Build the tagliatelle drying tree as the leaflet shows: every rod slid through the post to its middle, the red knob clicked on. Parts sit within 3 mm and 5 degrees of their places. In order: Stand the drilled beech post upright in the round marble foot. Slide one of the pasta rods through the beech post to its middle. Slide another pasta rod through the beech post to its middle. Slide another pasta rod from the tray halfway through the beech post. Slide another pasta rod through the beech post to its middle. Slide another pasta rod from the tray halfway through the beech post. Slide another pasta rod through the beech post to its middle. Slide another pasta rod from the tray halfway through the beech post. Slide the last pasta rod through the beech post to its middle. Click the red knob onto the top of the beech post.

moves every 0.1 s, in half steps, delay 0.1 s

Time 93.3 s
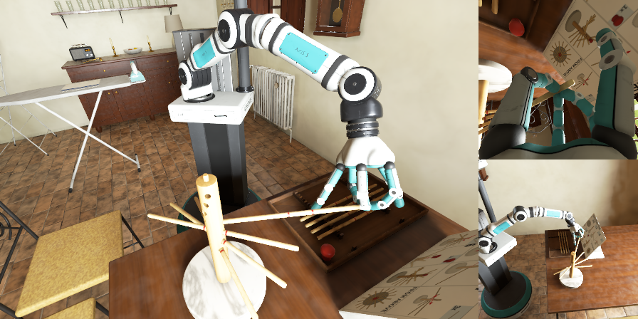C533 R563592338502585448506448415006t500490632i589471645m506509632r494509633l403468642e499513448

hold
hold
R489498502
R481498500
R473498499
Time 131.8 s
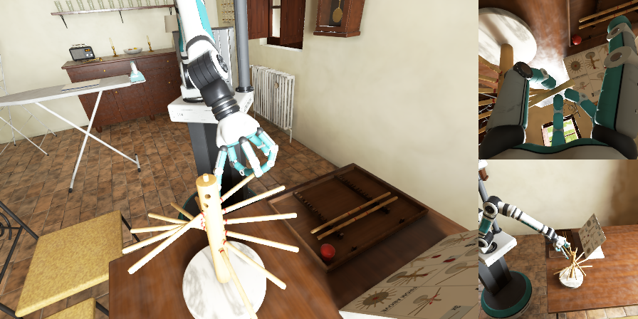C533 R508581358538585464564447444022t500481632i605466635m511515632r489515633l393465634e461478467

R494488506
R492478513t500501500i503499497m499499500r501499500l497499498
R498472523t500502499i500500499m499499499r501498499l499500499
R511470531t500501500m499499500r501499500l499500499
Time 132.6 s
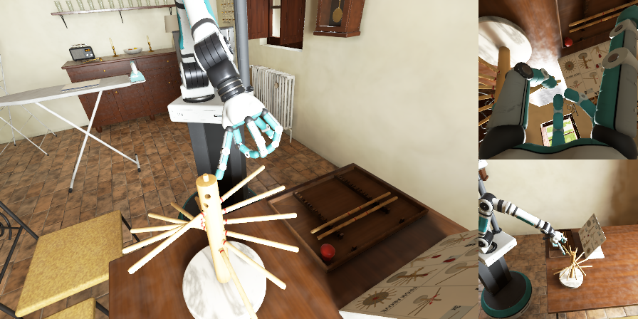C533 R515572369538585464564447444020t500482633i609464632m510515632r490515633l390464632e461472480

R599474557i504499496l497499497
R603480552503496501500
R608486552503496501500
R608492552504496499500l497499497
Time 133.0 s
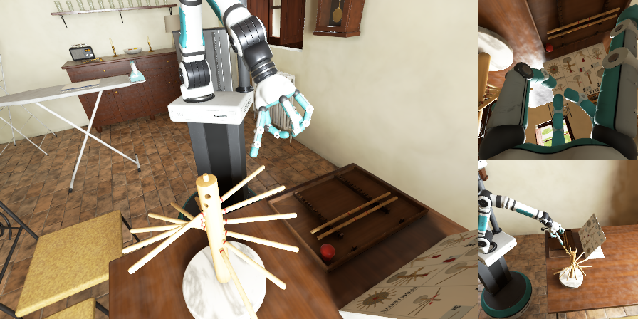C533 R537567381539586466566448445020t500482633i610464632m510515632r490515633l389464631e466472483

R608498549504498499500
R608504549504500499500
R609514546504502499500
R608524544503506501500
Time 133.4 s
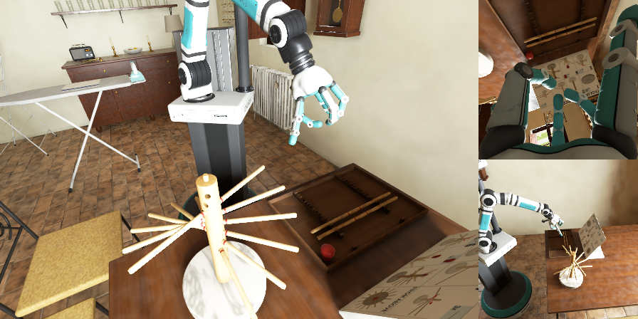C533 R561568392539587469566451444020t500482633i610464632m510515632r490515633l389464631e476475482

R606536541503508501500
R602546539503510501500
R596558533503512501500
R589568530503516501500
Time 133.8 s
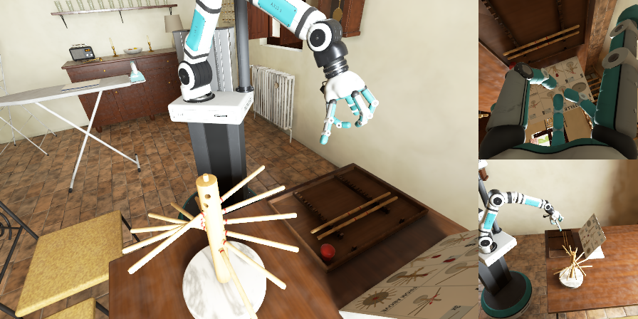C533 R583577400535588469563453438020t500482633i610464632m510515632r490515633l389464631e490482478

R580580524501518502500
R574588519501518502500
R564598513501518502500
R555602507498520501500
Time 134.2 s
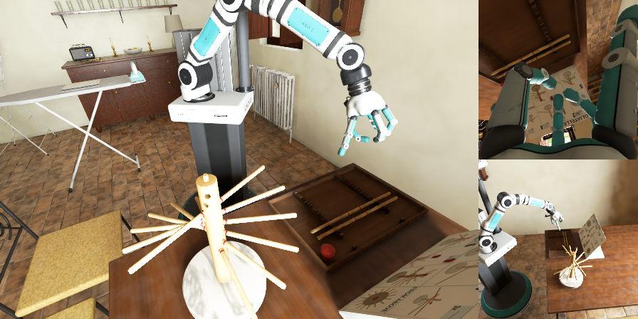C533 R601595405529590466555456429020t500482633i610464632m510515632r490515633l389464631e507496474

R545604504497520499500
R536602500497520499500
R527592497497516499500
R518576495499512498500
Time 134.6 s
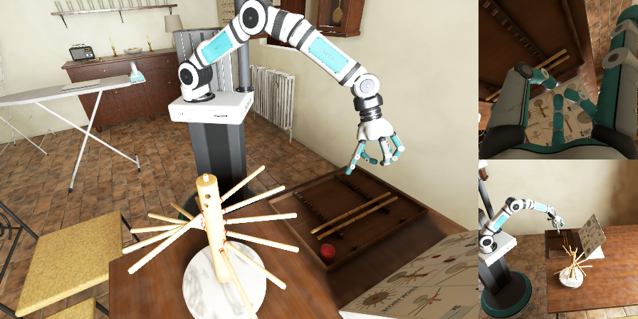C533 R611618405522589461544455422020t500482633i610464632m510515632r490515633l389464631e519513472

R512558492499508498500
R508546490499504498500
R508536490499502498500
R505528490
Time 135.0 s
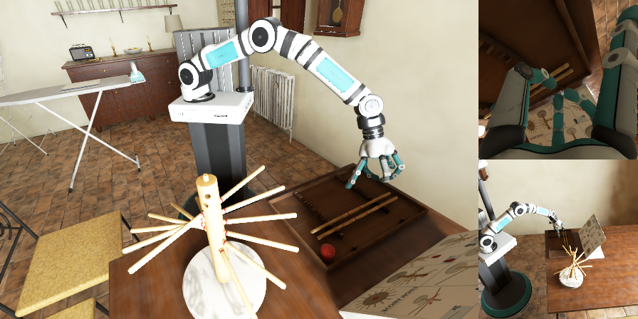C533 R614631403521589460540455420020t500482633i610464632m510515632r490515633l389464631e523523470

R501514494
hold
hold
hold
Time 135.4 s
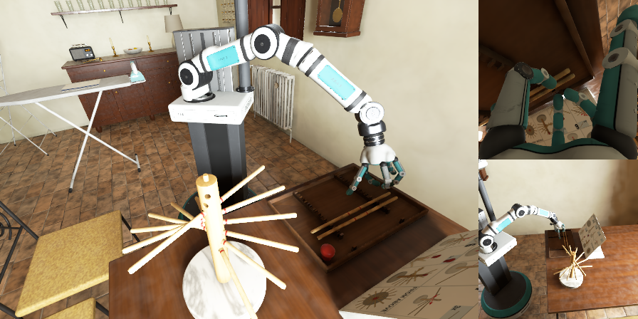C533 R614634402521589459540454420020t500482633i610464632m510515632r490515633l389464631e524525469

R498498501
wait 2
R499510496500502500500
R501520490
R501524487
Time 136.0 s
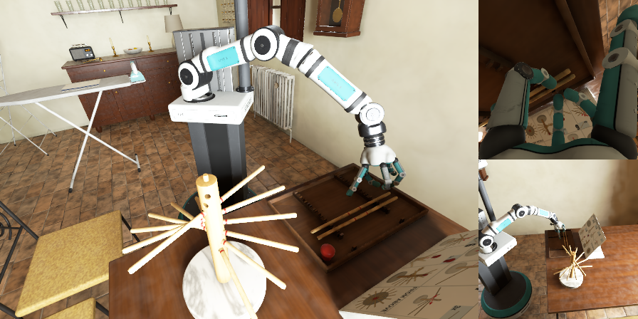C533 R615635401520589459539454420020t500482633i610464632m510515632r490515633l389464631e524526469

R502520489500500500500
R502518492
R503516493
R501514494
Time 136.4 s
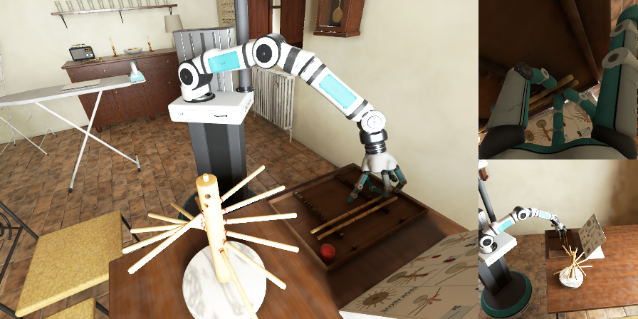C533 R616641398520589459539455420020t500482633i610464632m510515632r490515633l389464631e526533467

R499512496
hold
hold
R498498501t500502500i503499497m499499500r501498500l499499498
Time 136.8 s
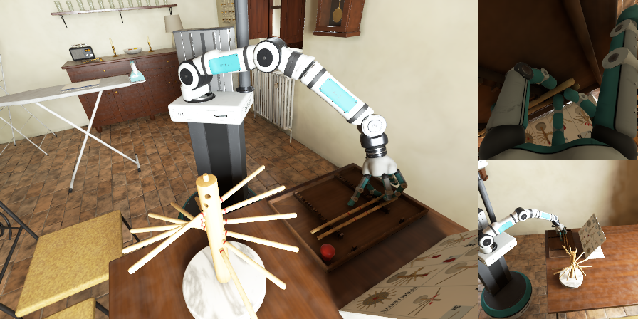C533 R616642397520589459539455420020t500482633i610464632m510515632r490515633l389464631e526535467

Rt500505500m497496500r503496500
Rr503496500
Rt500505500m497496500r503496500
Rt500505500m497496500r503496500l497499497
Rt500505500m497496500r503496500
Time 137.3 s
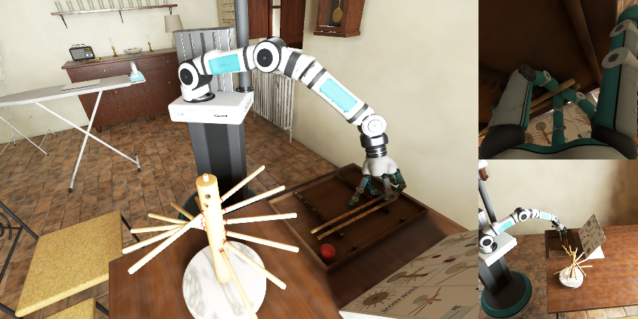C533 R616642397520589459539455420010t500487633i610464632m507511633r492511633l390464632e526535467

Rt500503498m499498498r502497498l497499497
Rt500509491i501500499m495493492r505492492l500500499
Rt500514485i498501502m492488486r509488486l503501502
Rt500516485i495502504m490487486r510487486l505502505
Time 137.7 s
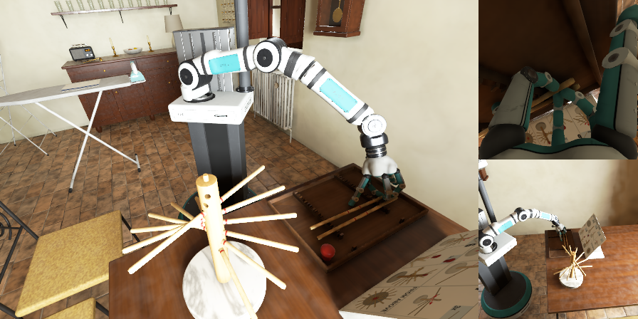C533 R616643397520589459539455420007t500489632i609465633m507510633r493509633l391465632e526535467

R498496501t500515487i494502505m490486487l506502505
R498490504i494502504l506501505
R496480505i494502504
R496470505m491487487l505501504
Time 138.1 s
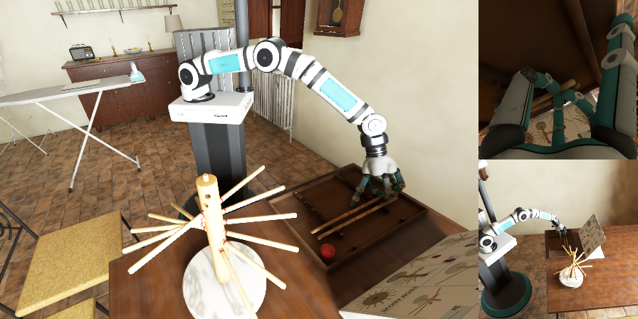C533 R616641398520589459539455420005t500490631i602467638m506509632r494509632l396467637e526534467

R496462505i494502504
R496456505i494502504
R498448504
R498452501
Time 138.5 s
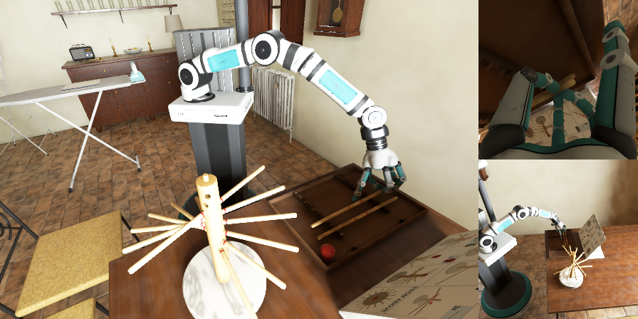C533 R615633398520589459539454420005t500490631i596469642m506509632r494509632l400467640e524527468

R498462501
R498478501
hold
hold
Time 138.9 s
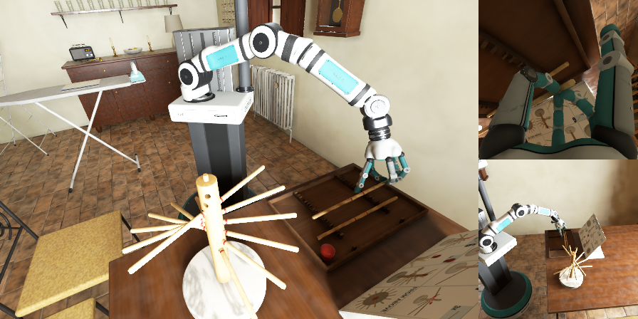C533 R615627398520589459539455420005t500490631i594470643m506509632r494509632l400467640e523524468

R487482506500498500500
R475466509498496501500
R465448513498494501500
R458442516501494502500
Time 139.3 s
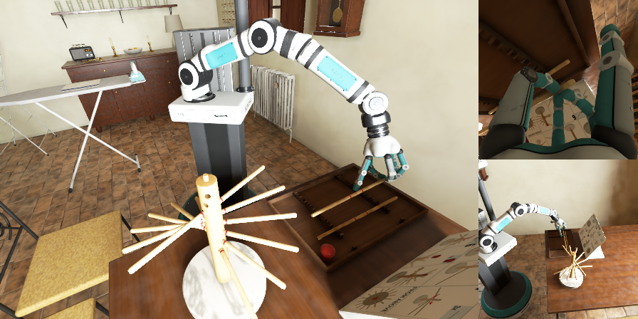C533 R612623400521589459541454421005t500490631i594470644m506509632r494509632l400467640e520516470

R450428518501492502500
R444420520501490502500t500514489m491486487r509486486l501500500
R440416522499490503500
R439416523499488503500m491486486l502501501
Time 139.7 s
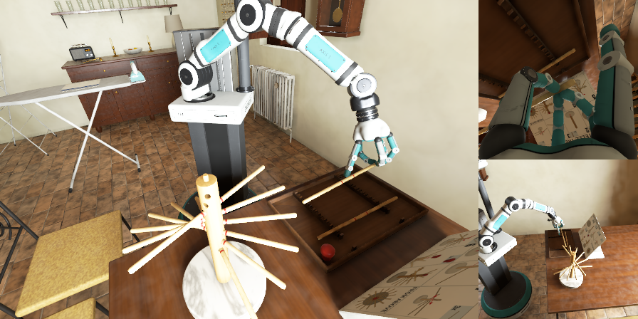C533 R601607403523589461546455424005t500490631i594470644m506509632r494509632l401468640e509498474

R438416522501488502500l504502503
R437416517501490502500l505502503
R436418515501490502500
R434420516501488502500l501500500
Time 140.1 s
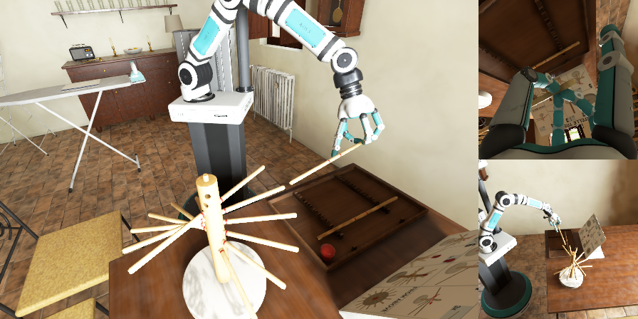C533 R588590408526589463553455428005t500490631i594470644m506509632r494509632l405469643e494483481

R430422517501488502500l501500500
R424430516501488502500l502501501
R412450512501484502500
R403470508501482502500l503501501
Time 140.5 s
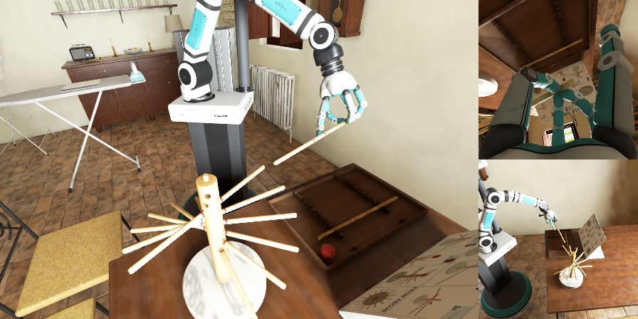C533 R573574411529589465560455434005t500490631i594470644m506509632r494509632l407470644e478473488

R398484504501482502500
R396494498501482502500
R395498492501480502500r509486485l501500501
R396498491500478500500
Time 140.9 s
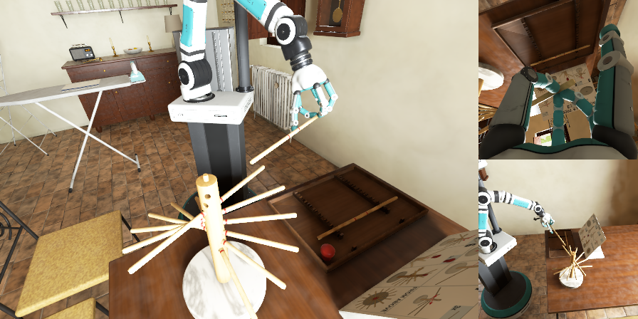C533 R551572411533590470569456442005t500490631i594470644m506509632r494509632l410471645e464469495

R397498503500476500500
R398500516499474503500
R404498529499472503500
R411500536499470503500
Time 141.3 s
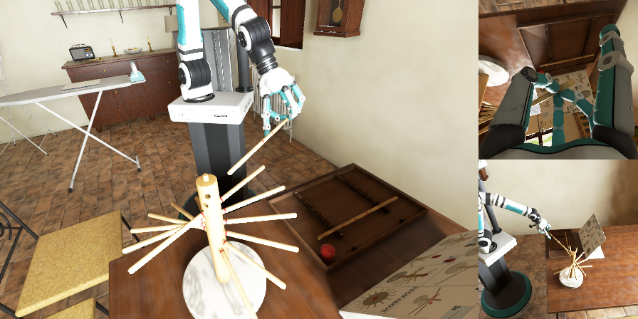C533 R529572413538590477578456456005t500490631i594470644m506509632r494509632l410471645e454467503

R424502533501474502500
R439506523501480502500
R461514506499488503500
R478520495499494503500
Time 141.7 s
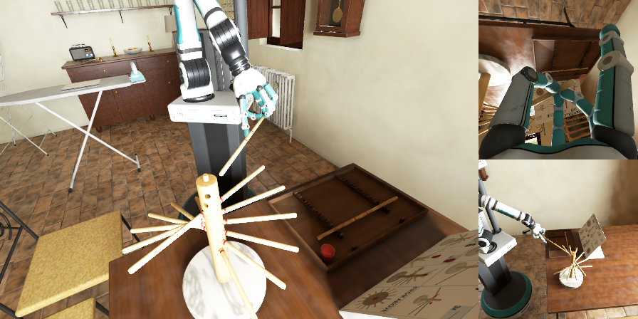C533 R515573419541590484584456470005t500490631i594470644m506509632r494509632l411471645e451466509

R491514494
hold
hold
hold
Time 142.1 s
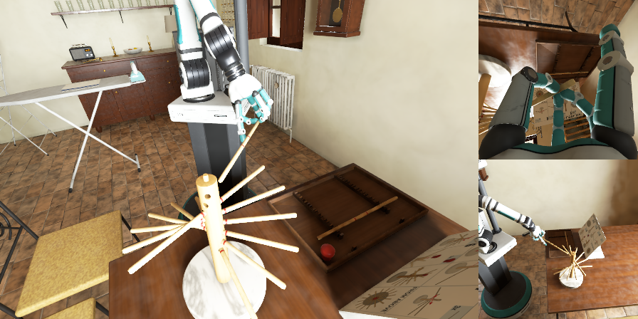C533 R513575418541590484585457471005t500490631i594470644m506509632r494509632l411471645e452466507

hold
Rt500513490m491485485r509485485l500500499
R496500498
R496500493
R493500490
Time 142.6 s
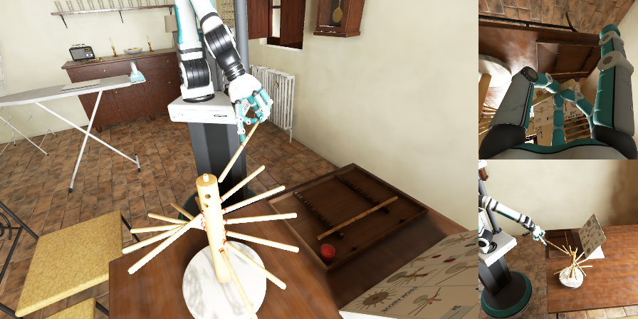C533 R513575417540590484585457471005t500490631i594470644m506509632r494509632l411471645e452466506

R493500490
R495500492
R496500491
R496500491
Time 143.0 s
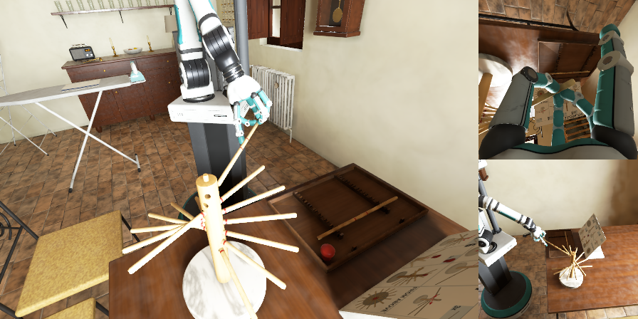C533 R512576415540590484585457471005t500490631i594470644m506509632r494509632l411471645e453467504

R495500492
R495500492
R495500492
R495500492
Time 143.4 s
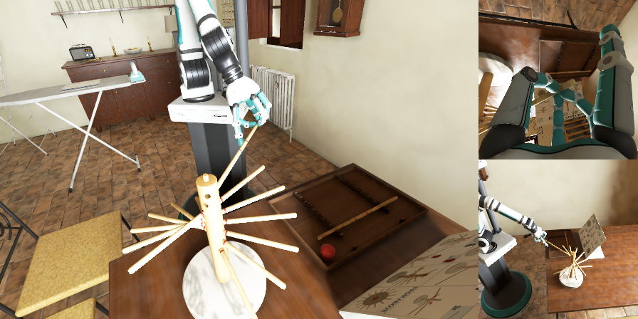C533 R512576412540590484585457471005t500490631i594470644m506509632r494509632l411471645e453467503

R495498492
R495498492
R495498492
R495498492
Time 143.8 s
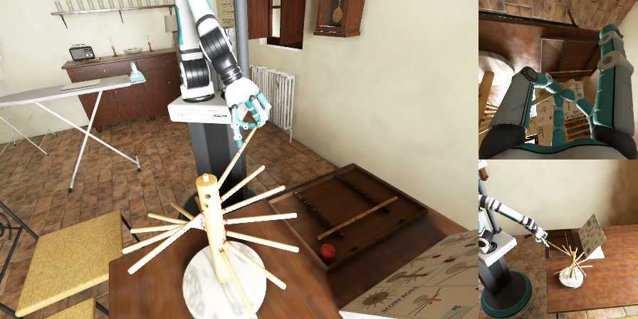C533 R511576410540590484585457471005t500490631i594470644m506509632r494509632l411471645e454467501

R496498491
R496498491
R495498492
R495498496
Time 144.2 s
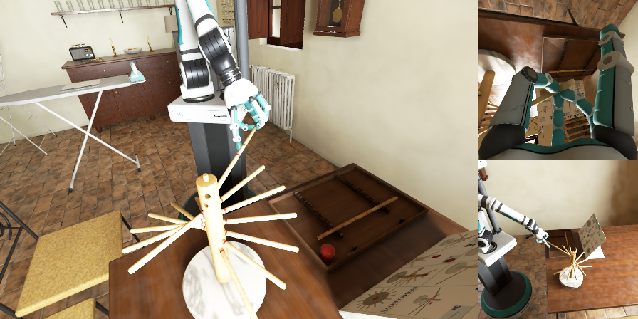C533 R510576408540590484585457471005t500490631i594470644m506509632r494509632l411471645e454467499

hold
hold
R496498493
R492496484
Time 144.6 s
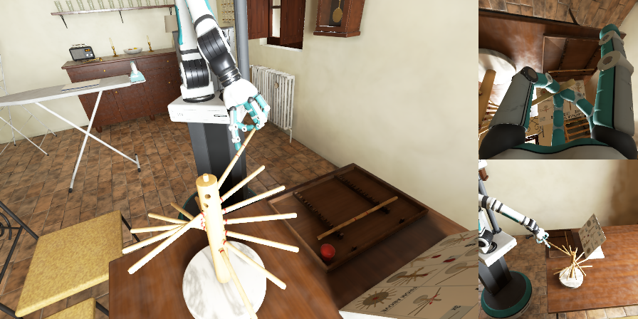C533 R510576407540590484585457471005t500490631i594470644m506509632r494509632l411471645e454467499

R489496476502500499500t500513491m491485484r509485484l500500501
R489496472
R484498465
R482498457
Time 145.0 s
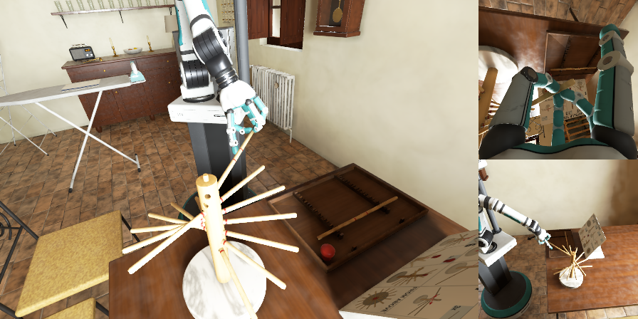C533 R507576400541590485585457471005t500490632i594470644m506509632r494509632l410471645e455468494

R481498448
R479498442
R477498439
R476498437
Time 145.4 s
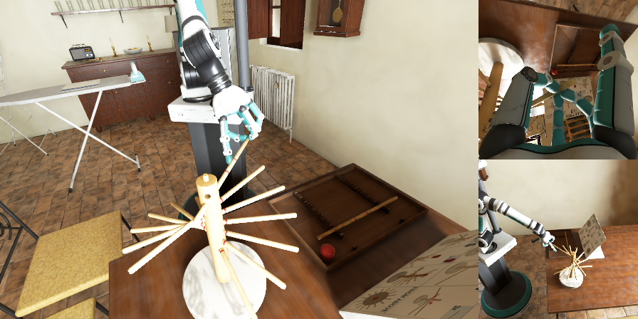C533 R503576388541590485585457471005t500490632i594470644m506509632r494509632l410471645e457470484

R474498438
R476498441
R478498445
R482498450
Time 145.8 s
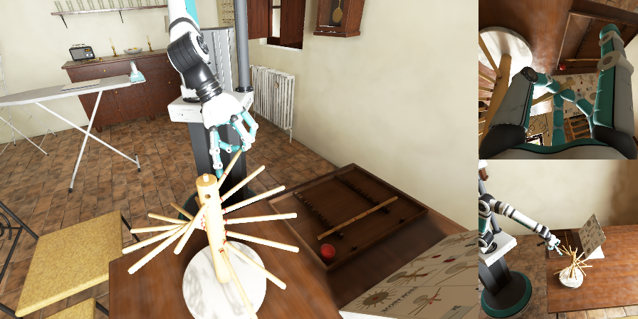C533 R499576374541590485585457471005t500490632i594470644m506509632r494509632l411471645e457474474

R483498459
R486498468
R490498478
R492498484
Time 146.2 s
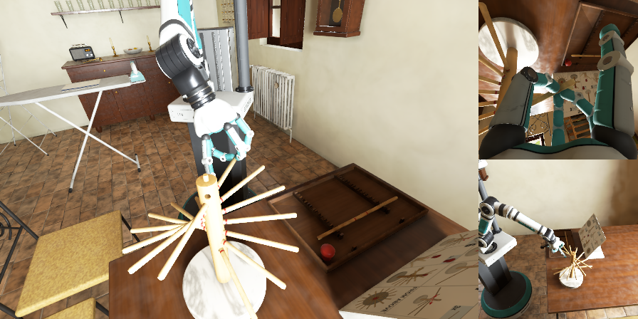C533 R496576367541590485585457471005t500490632i594470644m506509632r494509632l411471645e457477468

hold
R497498499
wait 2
Rt500506496m495492492r505491492
Rt500501500m500499500r500499500
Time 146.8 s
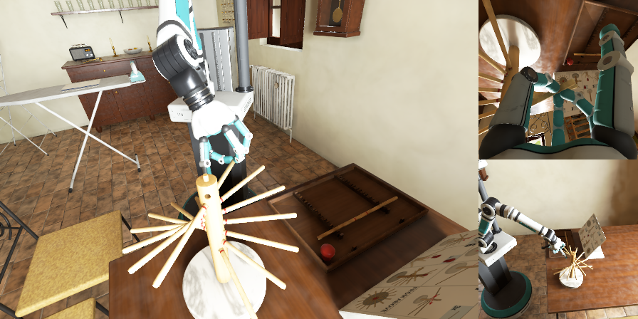C533 R495576365541590485585457471005t500490632i594470644m506509632r494509632l411471645e457477467

Rt500499500m500501500r500501500
Rm501501500r500501500
Rt500499499r500501499
Rt500499499m501501499r499501499
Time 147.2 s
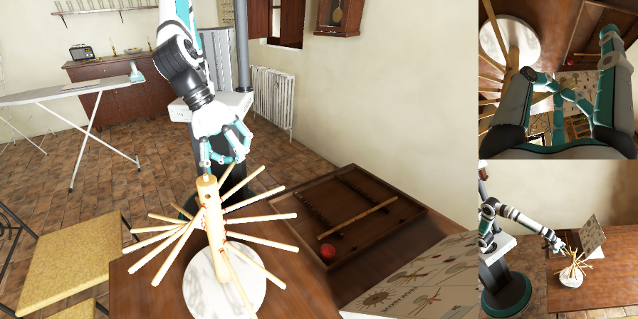C533 R495576365541590485585457471009t500488632i594470644m507511633r493510633l411471645e457477467

Rt500495499i501500499m502504499r497504499l498500499
Rt500493501i510497493m504505500r496505500l488496493
Rt500494501i511496492l484495489
Ri512496491l484495489
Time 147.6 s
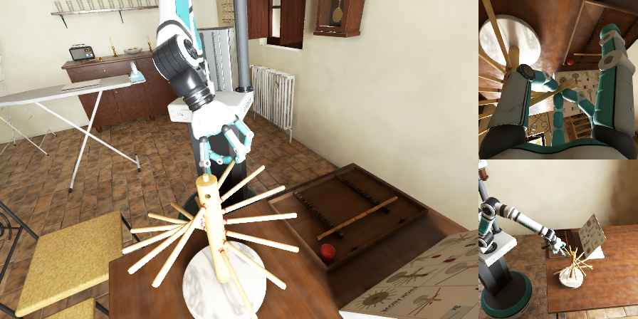C533 R495576365541590485585457471018t500483632i598469641m510514632r490514632l405469642e457477467

Ri511496491l488496491
Rl492497494
R496492505i506498495l495498495
R492482505l497499497
